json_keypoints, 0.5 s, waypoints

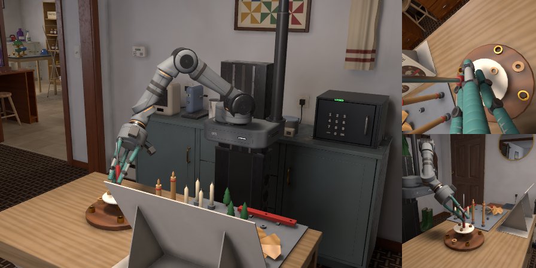R 673 -127 141, 73 13 -67, 18 -98 0, 23. Base. Camera 1651 778 675, -83 -48 -27, -51 86 2
{"arm": {"points": [585.5, -142.7, 221.2, 669.2, -105.8, 140.6, 676.8, -148.3, 140.7]}, "base": [0.0, 0.0, 0.000]}

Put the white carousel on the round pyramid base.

{"arm": {"points": [586.2, -143.5, 199.3, 670.8, -112.0, 118.7, 676.6, -143.8, 118.7]}, "base": [0.0, -0.1, 0.000]}
